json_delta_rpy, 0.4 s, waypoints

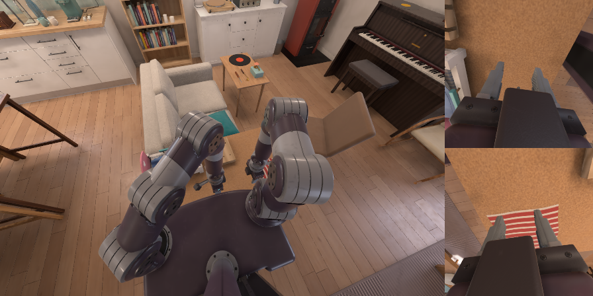R 243 -258 153, -1 -1 -100, 100 1 -1, 53. L 244 -58 151, 0 1 -100, -100 0 0, 52. Base. Camera 7 -14 930, 50 -16 -85, -30 -95 0

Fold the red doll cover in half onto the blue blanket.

{"right": {"position": {"x": 0.0, "y": -4.6, "z": -1.4}, "rotation": {"roll": 0.3, "pitch": 0.0, "yaw": 0.0}}, "left": {"position": {"x": 0.0, "y": -4.5, "z": -0.3}, "rotation": {"roll": 0.2, "pitch": 0.0, "yaw": 0.0}}, "base": {"forward": 0.1, "left": -89.0, "turn_left": 0.1}}
